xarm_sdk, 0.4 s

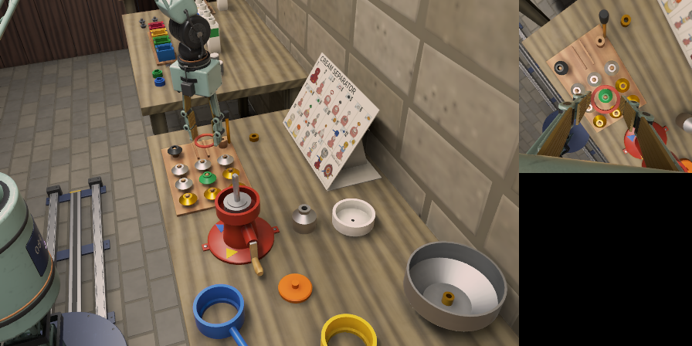R 635 235 168, 1 2 -100, 76 -65 0, 71. Camera 487 -977 974, 20 76 -62, 96 -28 -4
arm.set_servo_cartesian([635.0, 235.3, 168.0, -179.7, -1.0, 49.7])
arm.set_gripper_position(342)

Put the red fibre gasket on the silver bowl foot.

arm.set_servo_cartesian([643.2, 146.4, 217.0, -180.1, -0.1, 49.6])
arm.set_gripper_position(328)
